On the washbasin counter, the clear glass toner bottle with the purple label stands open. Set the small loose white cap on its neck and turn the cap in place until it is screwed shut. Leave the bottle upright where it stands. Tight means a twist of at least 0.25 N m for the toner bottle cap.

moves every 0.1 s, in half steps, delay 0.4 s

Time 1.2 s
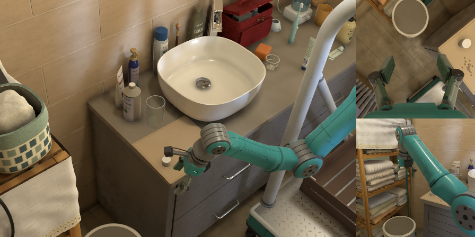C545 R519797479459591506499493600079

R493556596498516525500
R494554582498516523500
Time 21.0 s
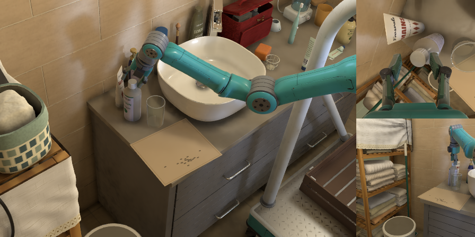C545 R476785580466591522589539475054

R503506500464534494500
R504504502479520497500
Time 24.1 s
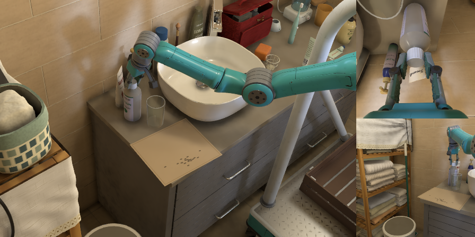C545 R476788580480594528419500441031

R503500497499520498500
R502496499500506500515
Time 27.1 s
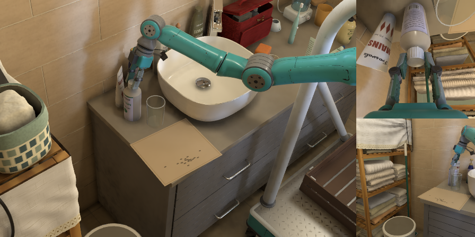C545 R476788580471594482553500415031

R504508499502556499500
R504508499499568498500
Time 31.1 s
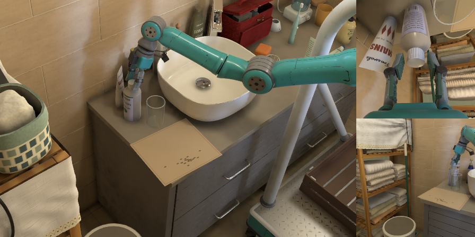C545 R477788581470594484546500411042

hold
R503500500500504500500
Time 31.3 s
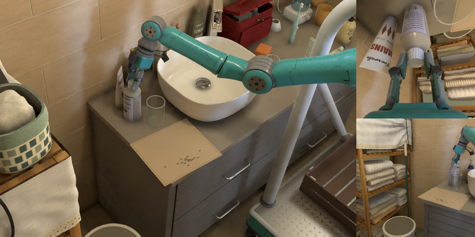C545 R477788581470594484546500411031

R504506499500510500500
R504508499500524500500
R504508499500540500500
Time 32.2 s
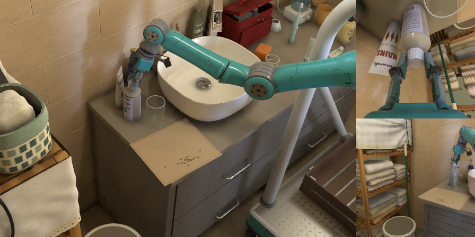C545 R477788580466594494518500402031

R504518502499566498500
R504518502499568498500
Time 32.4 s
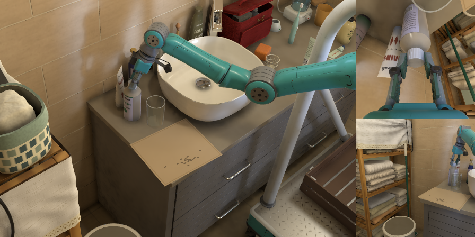C545 R477788580465594502493500400031

R506518500499566498500
R506518500499564498500
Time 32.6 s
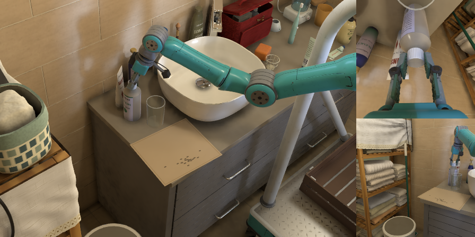C545 R477788580467594511468500405031

R507518502499556498500
R507520499499546498500
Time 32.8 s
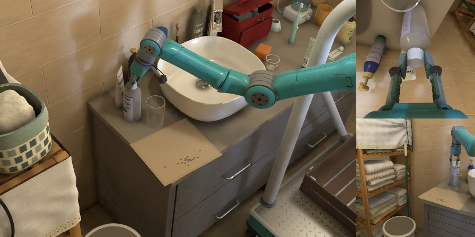C545 R477789580471594519446500416031

R507520499499536498500
R507522499499528498500
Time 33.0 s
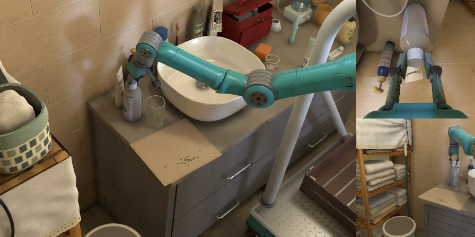C545 R476789580476594526426500432031

R507522499497520500500
R507522499497514500500
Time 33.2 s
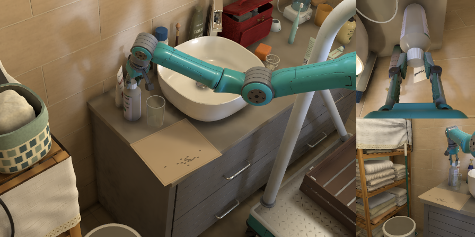C545 R476789581482594530414500450031

hold
hold
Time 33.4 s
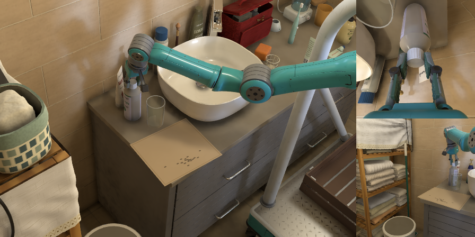C545 R477789581486594532408500462031

R504516499497504497500
R504510499
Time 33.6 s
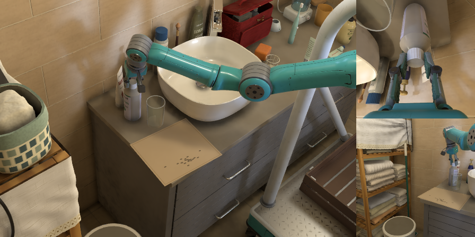C545 R477789581488594533405499469031

R504502499
R502498499497500500515
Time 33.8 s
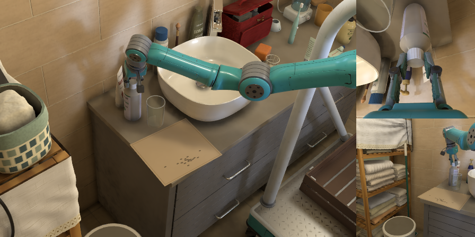C545 R477789581489594534404499471031

R502496499
hold
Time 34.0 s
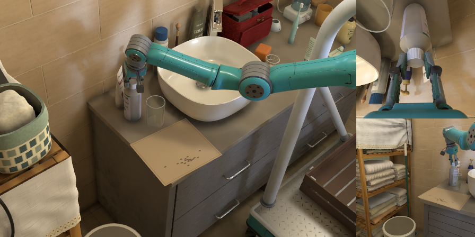C545 R477789581490594534404500471031

hold
hold
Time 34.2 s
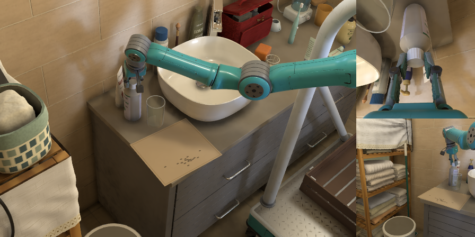C545 R477789581490594533404500472031

hold
R503494500
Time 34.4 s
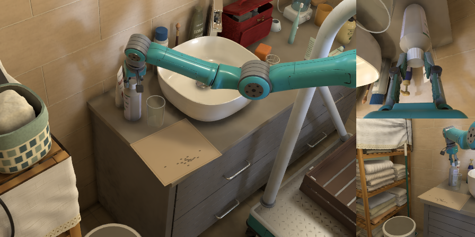C545 R477789581490594533404500472031

R503486500
R504472499501500502500
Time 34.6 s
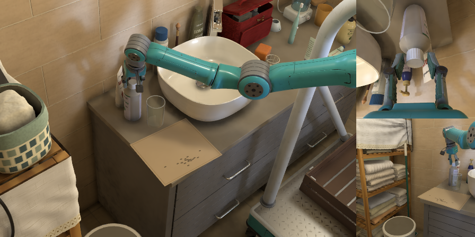C545 R476789580490594533404500472046

R504452499501498507500
R506440498498496513506
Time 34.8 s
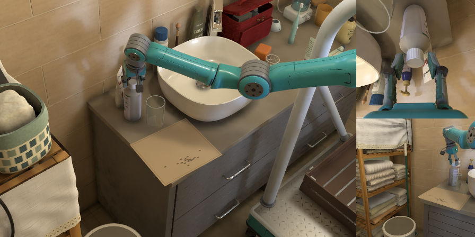C545 R476789580490594532404500472046

R516442497495492522500
R528452492493488532500
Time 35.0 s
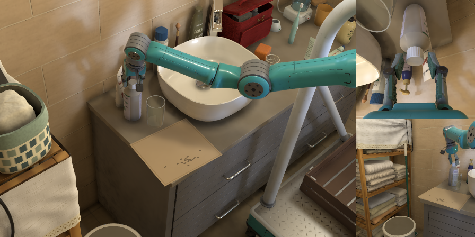C545 R476787580490594532404500472046

R539462487493486538511
R551470483494484542500
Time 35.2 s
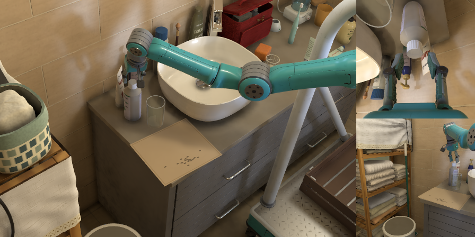C545 R477781580486594532404496471046

R558478482494484542500
R560480481494488536503
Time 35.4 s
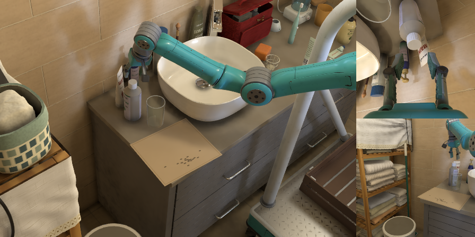C545 R479775580476592530407486468048

R554482483495492525500
R538488489498496513500
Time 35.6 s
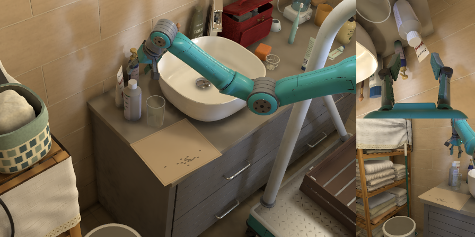C545 R483771578460588525412471463057

R522494495498498504500
R510496497
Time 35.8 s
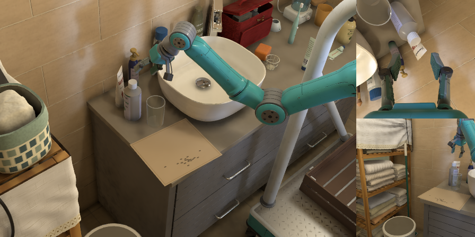C545 R490769576446581521420457459059

R504498499500500500500
R503498500
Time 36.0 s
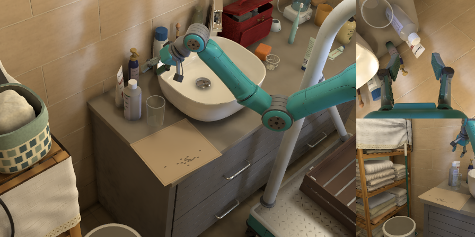C545 R495767574439577519425450458060

hold
hold
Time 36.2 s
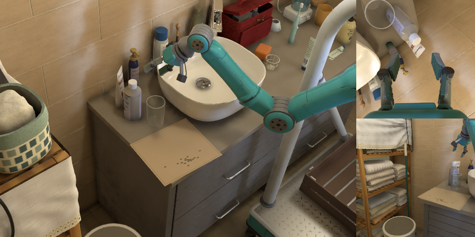C545 R497767574438576518425449457060

hold
hold
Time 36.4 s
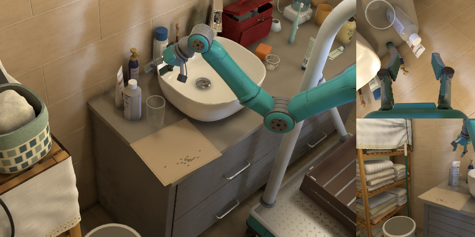C545 R497767574438576518425449457060

hold
hold
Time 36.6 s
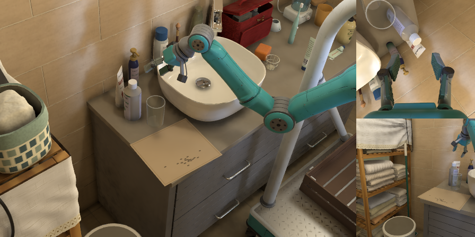C545 R497767574438576518425449457060

hold
hold
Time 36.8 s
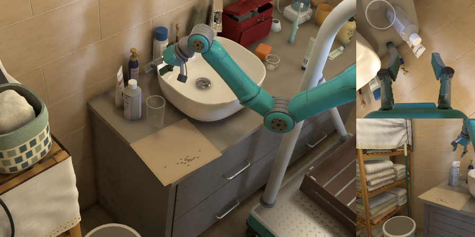C545 R497767574438576518425449457060

hold
hold
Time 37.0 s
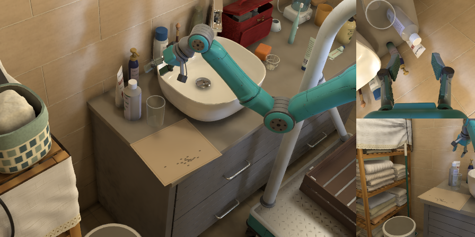C545 R497767574438576518425449457060

done
